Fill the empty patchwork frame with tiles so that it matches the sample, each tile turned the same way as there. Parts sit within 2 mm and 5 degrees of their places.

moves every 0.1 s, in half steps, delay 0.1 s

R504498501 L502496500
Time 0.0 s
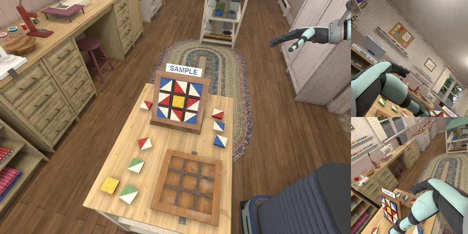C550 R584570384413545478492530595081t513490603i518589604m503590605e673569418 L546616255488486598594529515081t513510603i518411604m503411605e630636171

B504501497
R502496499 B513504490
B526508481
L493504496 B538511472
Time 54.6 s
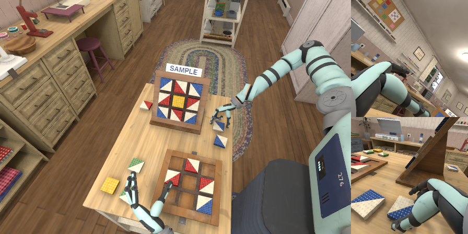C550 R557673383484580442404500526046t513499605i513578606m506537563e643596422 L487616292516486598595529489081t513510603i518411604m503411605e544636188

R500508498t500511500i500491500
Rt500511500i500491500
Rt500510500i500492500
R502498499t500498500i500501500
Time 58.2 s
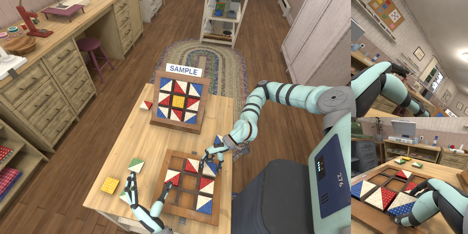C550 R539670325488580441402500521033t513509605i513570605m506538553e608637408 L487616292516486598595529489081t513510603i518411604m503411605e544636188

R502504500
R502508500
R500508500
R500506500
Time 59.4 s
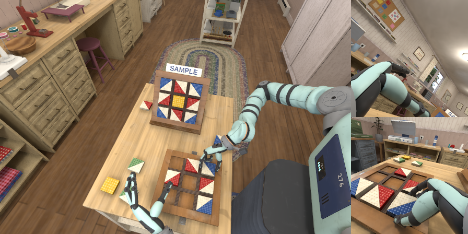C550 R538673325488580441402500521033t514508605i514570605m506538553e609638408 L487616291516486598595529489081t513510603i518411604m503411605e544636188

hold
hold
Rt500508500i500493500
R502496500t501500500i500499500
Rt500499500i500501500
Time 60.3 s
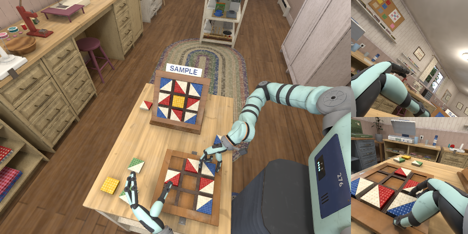C550 R538673325488580441402500521037t514506605i513572605m506538553e609638408 L487616292516486598595529489081t513510603i518411604m503411605e544636188

Rt499497500m500498506
R502494500i499502500m500498506
R502478500i499502500m500500505
R505460503i499503500m500501504e491474510
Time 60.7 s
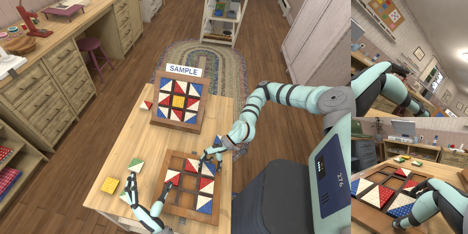C550 R538672326488580441402500521041t513502605i513575605m506536559e609638408 L487616292516486598595529489081t513510603i518411604m503411605e544636188

R517450523500504500500i500502500e506460524
R528450546502508500500t500499500e532452537
R540468570502510500500e563448544
R549488586500510500500t500498500i500501500e588444544
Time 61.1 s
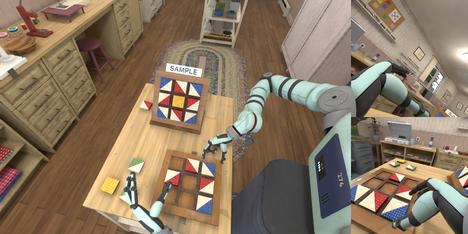C550 R542662333485580442403500525043t513502605i513578605m506537562e612630413 L487616291516486598595529489081t513510603i518411604m503411605e544636188

R551498593500512500500e598438537
R550500591502512500500i500501500e598430528
R546508581502512500500e586434517
R540520570500510498500e568450507
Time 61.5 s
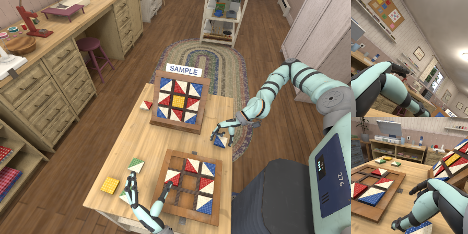C550 R553662353479581444406499534045t513500605i513579605m506537562e633616421 L487616292516486598595529489081t513510603i518411604m503411605e544636188

R524528543500506498500
R510532517
R503522505
R502506500
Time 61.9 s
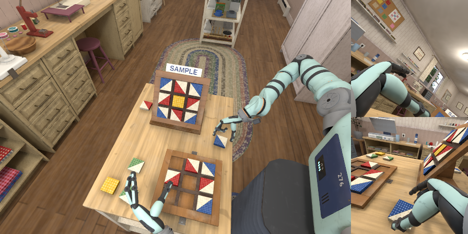C550 R557668361478581445407500537045t513500605i513579605m506537562e643611422 L487616292516486598595529489081t513510603i518411604m503411605e544636188

hold
hold
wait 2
R500510500
R499520498
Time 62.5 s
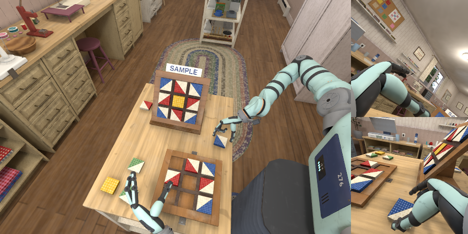C550 R557669361478581445407500537045t513500605i513579605m506537562e644612421 L487616292516486598595529489081t513510603i518411604m503411605e544636188

R500522498
R502518500t500501500i500498500
R502512500t500507500i500492500
R502506499t500510500i500489500
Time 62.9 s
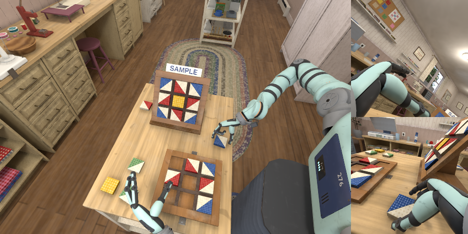C550 R557674361478581445407500537045t513500605i513578605m506537562e644617421 L487616292516486598595529489081t513510603i518411604m503411605e544636188

Rt500510500i500489500
Rt500509500i500496500
Rt499500500
Rt500505500i501492500m500500498
Rt500510499i501486498m500500497
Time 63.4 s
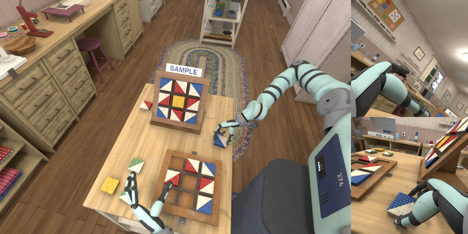C550 R557675361478581445407500538034t513507605i512570606m506537562e644618420 L487616292516486598595529489081t513510603i518411604m503411605e544636188

Rt501512499
Rt501514499i501486498m500500497
Rt501516499
R500494500m500500497
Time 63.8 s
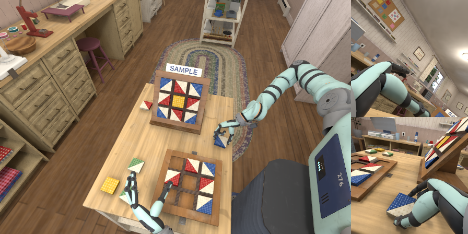C550 R557675361478581445407500538033t513506605i513568605m506537558e644618420 L487616292516486598595529489081t513510603i518411604m503411605e544636188

R500478498
R499458496
R486442482t501515499m500500498
R469436466502498500500
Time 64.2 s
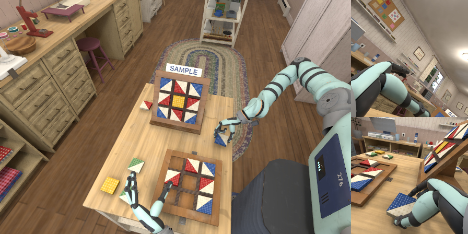C550 R556669360478581446407500538033t513507605i513568605m506537556e643614421 L487616292516486598595529489081t513510603i518411604m503411605e544636188

R451456447500494500500e424524498
R437482431500494502500m500501498e401552484
R430494423500494502500e392562471
R429494423500494500500e392556461
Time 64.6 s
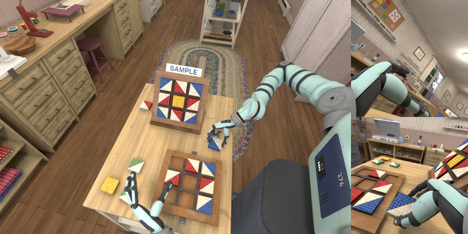C550 R544662348479581445406499534033t513507605i513568605m506538553e627619420 L487616292516486598595529489081t513510603i518411604m503411605e544636188

R430496423500494500500e397548452
R430496423500494502500e402536447
R430496423500494502500
R430496425500496500500
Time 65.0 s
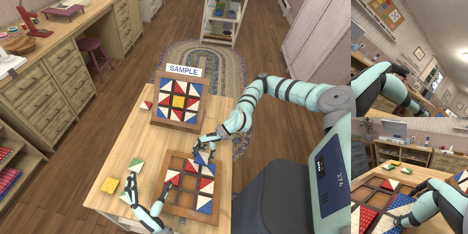C550 R527662330483581444404500529034t513507605i513568605m506538553e604630410 L487616292516486598595529489081t513510603i518411604m503411605e544636188

R430498425500496500500
R430498425500494502500
R430496425501494502500
R431498427500496502500e434492426
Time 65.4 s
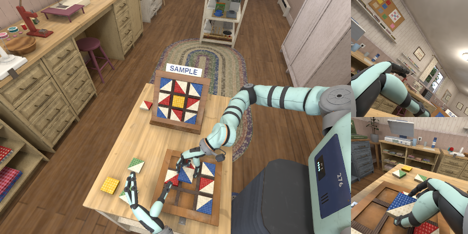C550 R511662313486581443403500525034t513507605i513568605m506538553e585633395 L487616292516486598595529489081t513510603i518411604m503411605e544636188

R438508435500496502500
R447520446500496502500
R468530470
R490534491
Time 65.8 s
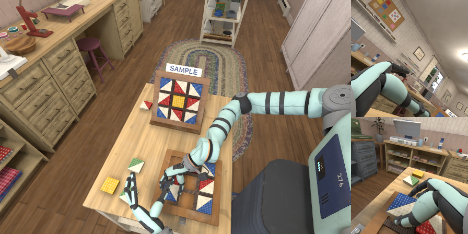C550 R498665299488581443402500521034t513507605i513568605m506538553e573632380 L487616291516486598595529489081t513510603i518411604m503411605e544636188

R500522500
hold
hold
hold
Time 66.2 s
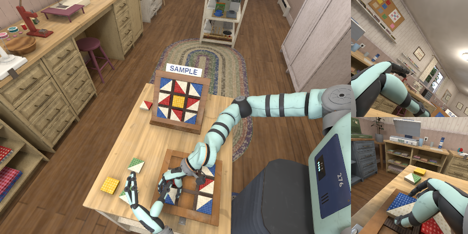C550 R497669299487581443402500521034t513507605i513568605m506538553e573635377 L487616292516486598595529489081t513510603i518411604m503411605e544636188

R501504502
R503508503
R503508503
R501506502
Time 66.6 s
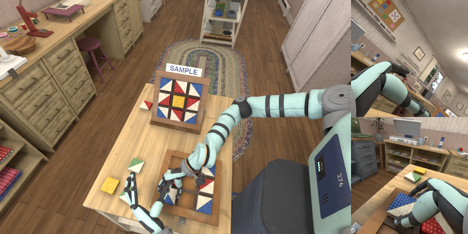C550 R497671299487581443402500521034t513507605i513568605m506538553e573635377 L487616291516486598595529489081t513510603i518411604m503411605e544636188

R501502504
R500500506
R498500508
R498500508
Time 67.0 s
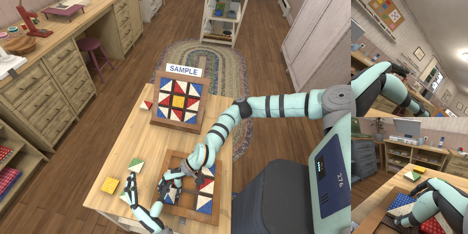C550 R497672300487581443402500521034t513507605i513568605m506538553e574636377 L487616291516486598595529489081t513510603i518411604m503411605e544636188

R501500502
R502500499
hold
hold
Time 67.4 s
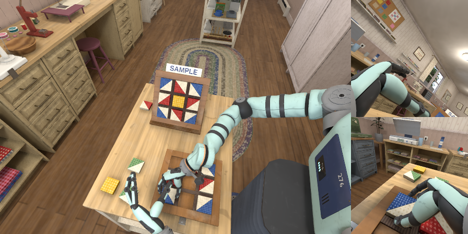C550 R497673300487581443402500521034t513506605i513567605m506538553e574636377 L487616291516486598595529489081t513510603i518411604m503411605e544636188

hold
Rt501511499i501491499
R502496500t500504500i500497500
Rt500499500i500501500
Rt500499500i500501500
Rt500498500i500502500
Rt500498500i500502500
Rt500496500i500506500m500500501
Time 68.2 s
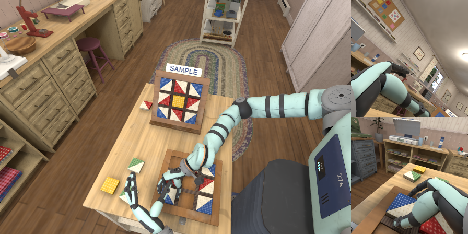C550 R497673300487581443402500521038t513503605i513570605m506538553e574636377 L487616291516486598595529489081t513510603i518411604m503411605e544636188

Rt500497500i500506500m500499504
Rt500499500m500500505
R501492502t500501500i500502500m500500505
R501476502t500502500m500500505
